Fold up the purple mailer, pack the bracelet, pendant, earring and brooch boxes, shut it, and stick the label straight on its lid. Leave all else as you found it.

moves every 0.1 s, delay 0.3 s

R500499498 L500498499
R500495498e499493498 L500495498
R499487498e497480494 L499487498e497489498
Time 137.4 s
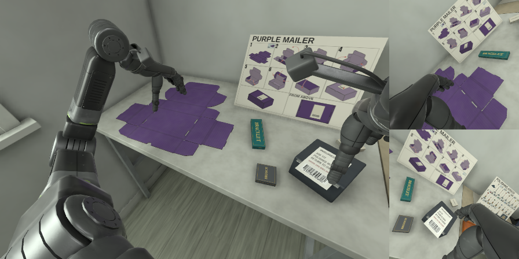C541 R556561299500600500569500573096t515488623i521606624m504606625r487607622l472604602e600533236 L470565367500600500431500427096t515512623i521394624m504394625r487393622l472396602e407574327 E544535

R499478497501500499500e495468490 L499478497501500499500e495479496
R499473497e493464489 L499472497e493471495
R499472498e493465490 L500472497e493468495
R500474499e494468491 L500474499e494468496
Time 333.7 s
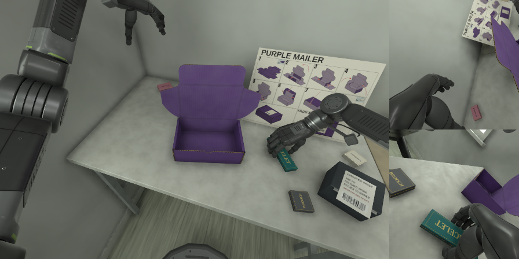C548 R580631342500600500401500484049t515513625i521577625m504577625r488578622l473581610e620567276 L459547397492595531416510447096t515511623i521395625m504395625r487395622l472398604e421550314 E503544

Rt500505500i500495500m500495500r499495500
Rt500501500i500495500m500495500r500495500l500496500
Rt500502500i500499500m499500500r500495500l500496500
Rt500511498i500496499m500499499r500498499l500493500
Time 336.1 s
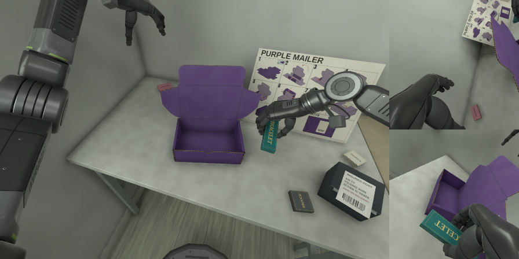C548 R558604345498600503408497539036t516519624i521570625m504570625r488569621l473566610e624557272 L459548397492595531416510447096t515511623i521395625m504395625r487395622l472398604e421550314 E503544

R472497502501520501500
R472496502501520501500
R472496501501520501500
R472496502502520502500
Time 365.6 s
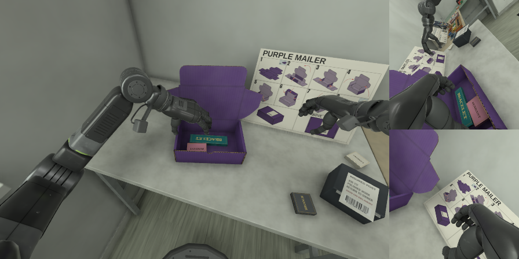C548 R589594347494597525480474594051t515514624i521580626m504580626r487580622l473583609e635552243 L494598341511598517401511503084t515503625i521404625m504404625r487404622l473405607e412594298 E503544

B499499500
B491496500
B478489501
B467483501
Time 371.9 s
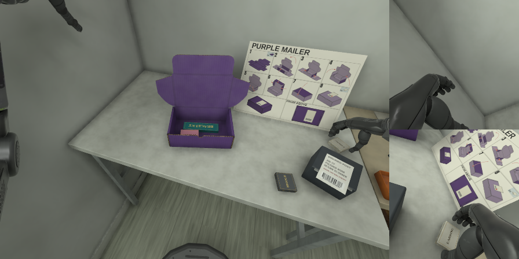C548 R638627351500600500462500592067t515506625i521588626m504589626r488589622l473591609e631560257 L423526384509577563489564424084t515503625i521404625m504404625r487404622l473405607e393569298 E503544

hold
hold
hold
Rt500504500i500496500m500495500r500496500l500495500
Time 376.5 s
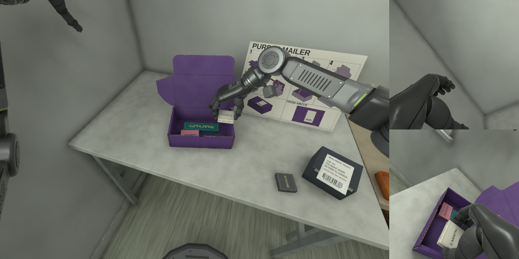C548 R521600360501600500400501510049t516512624i521576625m504576625r487576622l472573609e593554302 L423526384509577563489564424084t515503625i521404625m504404625r487404622l473405607e393569297 E503544

hold
hold
hold
hold
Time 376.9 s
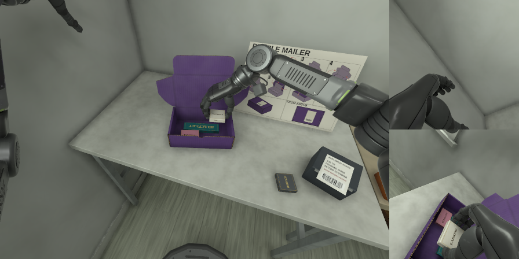C548 R517600361500600500400500506049t516512624i521576625m504576625r487576622l472573609e591555303 L423526384509577563489564424084t515503625i521404625m504404625r487404622l473405607e393569297 E503544

R502499499
hold
R502499499t498522496
hold
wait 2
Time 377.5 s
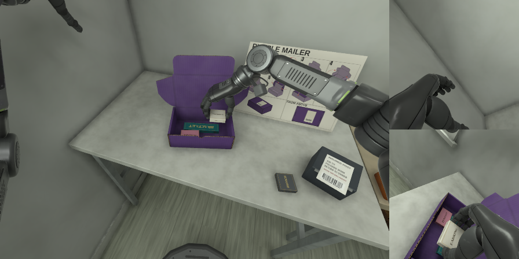C548 R517600361500600501400500506049t515512624i521576625m504576625r487576622l472573609e592555303 L423526384509577563489564424084t515503625i521404625m504404625r487404622l473405607e393569297 E503544

R500509497
R499520496
R499531494499499500500
R499535494t500522497e498515500
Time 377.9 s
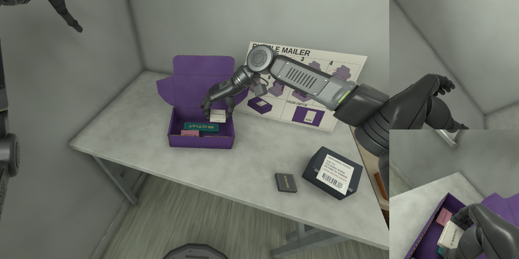C548 R518600361500600501400500506049t514512624i521576625m504576625r487576622l472573609e592555303 L423526384509577563489564424084t515503625i521404625m504404625r487404622l473405607e393569297 E503544

R499535495500499500500
R499530496
R499526497
R500523498
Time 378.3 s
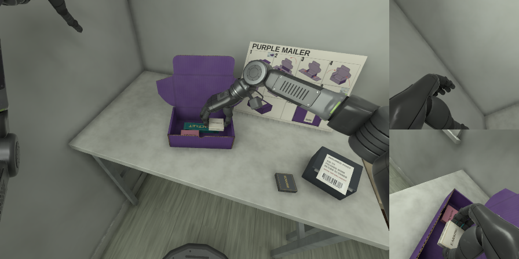C548 R517613359500600500400500505049t514512624i521576625m504576625r487576622l472573609e591562302 L423526384509577563489564424084t515503625i521404625m504404625r487404622l473405607e393569297 E503544

R501519499
R501515499
R501510500t501522497i499490498
R501506502
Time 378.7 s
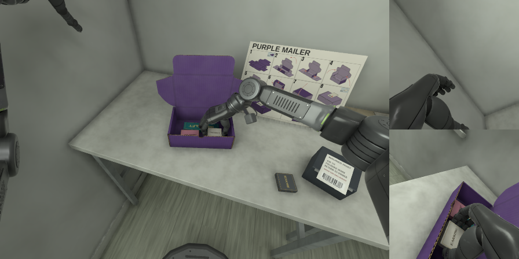C548 R516624358500600500400500505049t514512624i521576625m504576625r487576622l472573609e590567302 L423526384509577563489564424084t515503625i521404625m504404625r487404622l473405607e393569297 E503544

R501502504
R501501505
hold
hold
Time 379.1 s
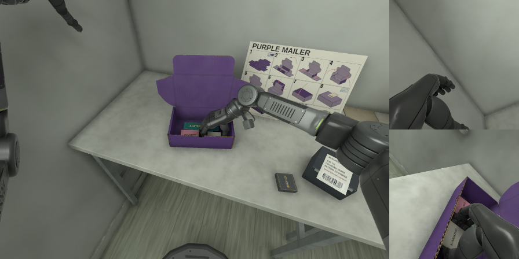C548 R517629359500600500400500505049t515512624i520576625m504576625r487576622l472573609e589569302 L423526384509577563489564424084t515503625i521404625m504404625r487404622l473405607e393569297 E503544

hold
Rt500517498i500492499m501495499r501497500
Rt500506500i500497500m500498500r500499500
Rt500499500i500501500m500501500r500501500l500501500
Rt500499500i500501500m500501500r500501500l500502500
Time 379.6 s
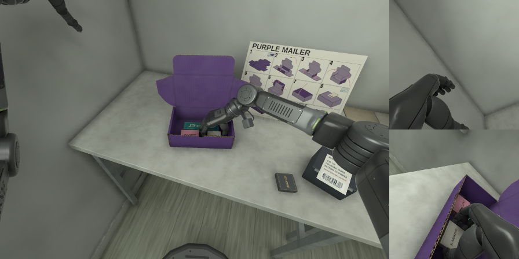C548 R517629360500600500400500505051t515511624i520577625m504577626r487576622l472573609e588570302 L423526384509577563489564424084t515503625i521404625m504404625r487404622l473405607e393569297 E503544

Rt500499500i500502500m500502500r500502500l500503500
Rt500499500i500502500m500502500r500503500l500503500
Rt500497500i500505500m500506500r500507500l500506500
Rt500498500l500510500
Rt500501500
Rl500505500
Rt500502500
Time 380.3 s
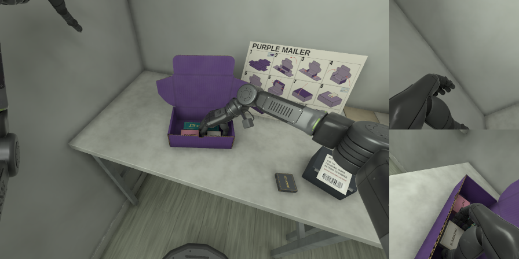C548 R517629360500600500400500505059t515508624i520581625m504582626r487582622l472579609e588569302 L423526384509577563489564424084t515503625i521404625m504404625r487404622l473405607e393569297 E503544

Ri501501500
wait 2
R500497499
R500490499
R500482500
R501477499e502486502
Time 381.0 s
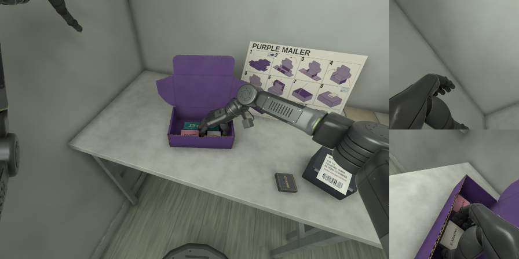C548 R517629360500600500400500505059t515509624i521584625m504584626r487584622l472586609e588569302 L423526384509577563489564424084t515503625i521404625m504404625r487404622l473405607e393569297 E503544

R501472499
R501465499
R502459498
R508456494
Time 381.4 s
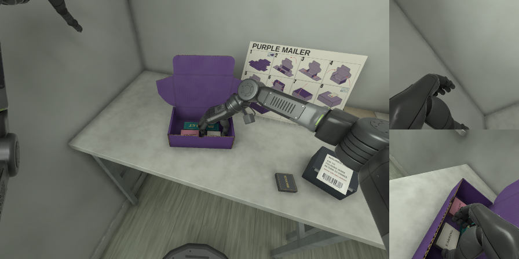C548 R516622360500600500400500505059t515509624i521584625m504584626r487584622l472586609e589565303 L423527384509577563489564424084t515503625i521404625m504404625r487404622l473405607e393569297 E503544

R514460489e515479495
R515469488
R513477489
R508489494
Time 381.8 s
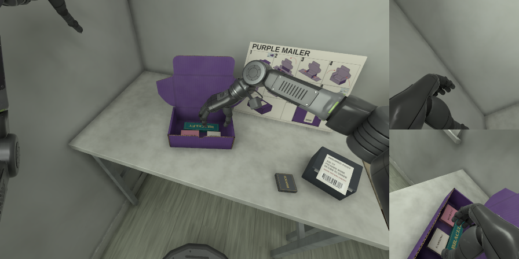C548 R518606359500600500400500505059t515509624i521584625m504584626r487584622l472586609e594557302 L423527384509577563489564424084t515503625i521404625m504404625r487404622l473405607e393570297 E503544

R503495498
hold
R500499499
hold
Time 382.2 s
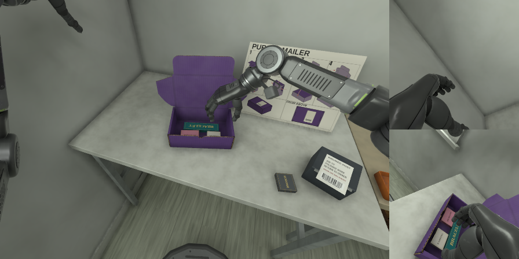C548 R523598356500600500400500505059t515509624i521584625m504584626r487584622l472586609e597554300 L423527384509577563489564424084t515503625i521404625m504404625r487404622l473405607e393570298 E503544

R505500495t500495500i500506500m500506500r500506500l500505499
R512501489501500500500t500489500i500511500m500511500r500511500l500510497
R522502481503500500500
R531503473503501500500
